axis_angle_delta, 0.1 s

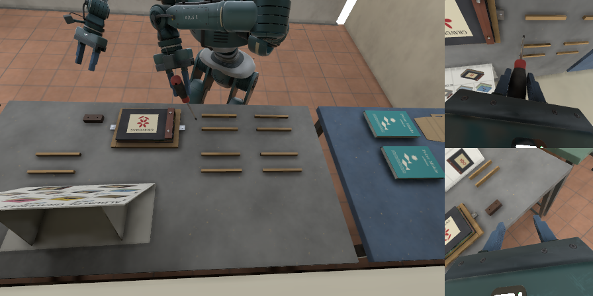R 452 -358 998, 70 0 -71, 1 -100 0, 60. L 420 93 1078, 35 46 -82, -43 85 30, 33. Base. Camera 814 436 1583, -48 -21 -85, -51 86 7

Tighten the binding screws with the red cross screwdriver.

right position: 0.0 0.0 0.0
left position: -0.9 -3.2 0.0; rotation: -0.46 -0.42 0.78 12.8; gripper: 0.0
base: 0.0 0.0 0.0
